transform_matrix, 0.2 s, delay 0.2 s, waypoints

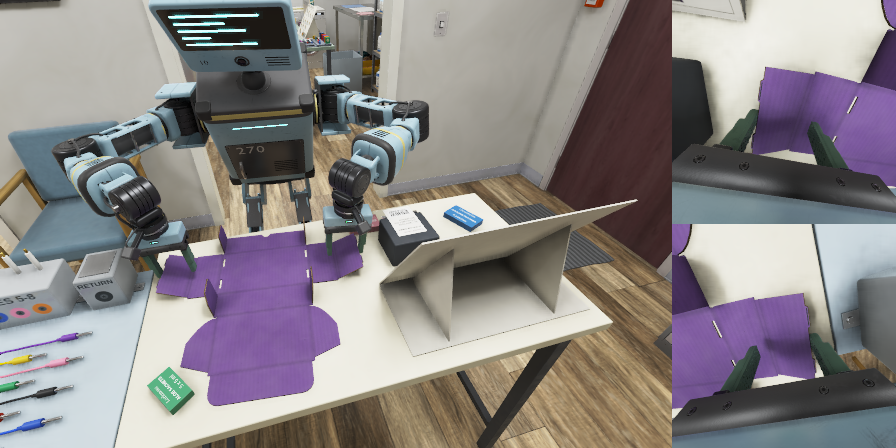R 585 -221 38, 1 7 -100, 0 -100 -7, 70. L 586 195 37, -1 -5 -100, -1 -100 5, 70. Base. Camera 1202 92 618, -77 10 -62, 15 99 -2
right matrix: 1.000 0.003 0.009 0.585 0.003 -0.997 0.071 -0.221 0.009 -0.071 -0.997 0.038; gripper: 0.070
left matrix: 1.000 -0.005 -0.008 0.586 -0.006 -0.999 -0.054 0.195 -0.007 0.054 -0.999 0.037; gripper: 0.070
base: 0.000 0.000 0.000

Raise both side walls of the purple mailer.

right matrix: 1.000 -0.001 0.004 0.585 -0.001 -0.997 0.083 -0.213 0.004 -0.083 -0.997 0.060
left matrix: 1.000 -0.001 -0.002 0.587 -0.001 -0.998 -0.067 0.187 -0.002 0.067 -0.998 0.059
